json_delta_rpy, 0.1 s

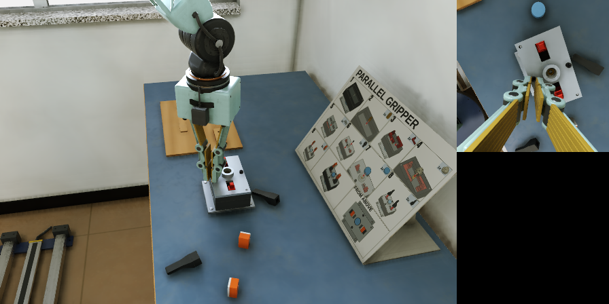R 740 213 97, 1 0 -100, 87 -50 1, 7. Camera 628 -513 710, 16 78 -60, 98 -20 1

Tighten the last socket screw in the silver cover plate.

{"arm": {"position": {"x": -0.5, "y": 1.7, "z": 0.0}, "rotation": {"roll": 0.3, "pitch": -0.4, "yaw": -8.8}, "grip": 0.00}}
